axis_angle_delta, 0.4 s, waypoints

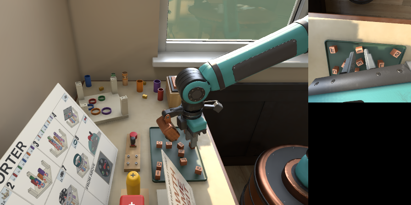R 692 42 40, -12 -4 -99, -29 96 0, 27. Camera 871 588 572, -7 -82 -56, -100 6 3

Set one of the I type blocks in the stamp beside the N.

position: -0.1 -0.1 -1.2; rotation: -0.01 0.08 1.00 0.4
